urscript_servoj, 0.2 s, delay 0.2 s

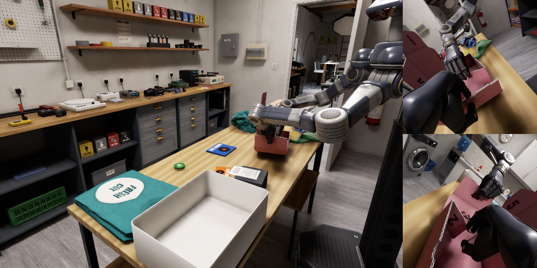R joints 53 54 -97 89 104 -44 -64, 450 -31 885, 7 35 -93, 17 92 36, 23, tips 16 29 122, 21 65 124, 4 68 124, -12 73 121, -28 87 109. L joints 45 67 -88 72 117 -77 -75, 463 119 922, -16 -19 -97, 9 97 -21, 0, tips 18 -33 108, 20 -46 106, 6 -45 63, -10 -44 57, -22 -41 51. Torso joints 615. Base. Camera 384 1221 1336, 36 -87 -33, -93 -38 -1
servoj([0.9260, 0.9432, -1.7006, 1.5502, 1.8131, -0.7685, -1.1181]) # right
rq_move(194) # right
set_thumb([0.016, 0.029, 0.122]) # right
set_index([0.021, 0.065, 0.124]) # right
set_middle([0.004, 0.068, 0.124]) # right
set_ring([-0.012, 0.073, 0.121]) # right
set_little([-0.028, 0.087, 0.109]) # right
servoj([0.7866, 1.1682, -1.5304, 1.2488, 2.0415, -1.3395, -1.3046]) # left
rq_move(255) # left
set_thumb([0.018, -0.033, 0.108]) # left
set_index([0.020, -0.046, 0.106]) # left
set_middle([0.006, -0.045, 0.063]) # left
set_ring([-0.010, -0.044, 0.057]) # left
set_little([-0.022, -0.041, 0.051]) # left
set_torso([0.615])
set_base([0.000, 0.000, 0.0000])

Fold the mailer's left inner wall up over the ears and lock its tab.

servoj([0.9217, 1.0438, -1.7564, 1.5731, 1.7267, -0.7773, -0.9830]) # right
rq_move(245) # right
set_thumb([0.016, 0.040, 0.120]) # right
set_index([0.021, 0.055, 0.122]) # right
set_middle([0.004, 0.061, 0.123]) # right
set_ring([-0.012, 0.069, 0.121]) # right
set_little([-0.028, 0.086, 0.109]) # right
servoj([0.7858, 1.1686, -1.5308, 1.2476, 2.0411, -1.3402, -1.3039]) # left
set_thumb([0.019, -0.046, 0.097]) # left
set_index([0.023, -0.032, 0.094]) # left
set_ring([-0.010, -0.043, 0.056]) # left
set_little([-0.021, -0.042, 0.051]) # left
set_base([0.000, 0.000, 0.0002])
